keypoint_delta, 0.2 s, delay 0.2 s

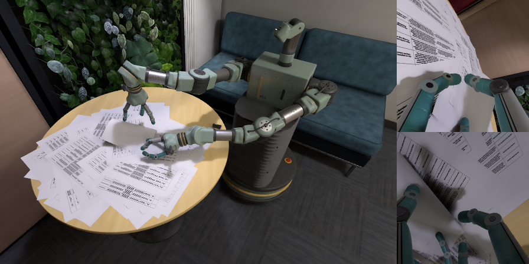R -266 689 826, 1 100 9, 94 -4 35, 91, tips 0 -82 147, 0 0 140, -67 39 146. L -221 718 626, -96 21 -18, -18 -97 -14, 62, tips 0 12 147, 10 -6 147, -83 -44 141. Camera 761, 1 70 72, 100 -1 0

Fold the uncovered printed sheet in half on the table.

R500537501497500498504499504t500500500i500500500m499501500 L499502500499495499501504498t500500501i500499500m500496499
